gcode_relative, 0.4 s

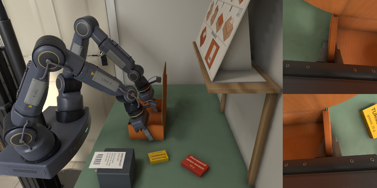R 533 -52 18, 39 0 -92, 0 -100 0, 9. L 534 173 18, 41 1 -91, 1 -100 0, 10. Base. Camera 647 -763 603, -17 87 -46, 99 16 -7

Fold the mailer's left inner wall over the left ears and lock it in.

T1 G91 G1 X2.0 Y1.7 Z8.0 A0.1 B2.1 C-0.2 S0.0
T2 G91 G1 X1.7 Y0.9 Z15.1 A-0.2 B1.1 C-0.5 S7.9
M100 (base) -0.1 0.0 -0.1
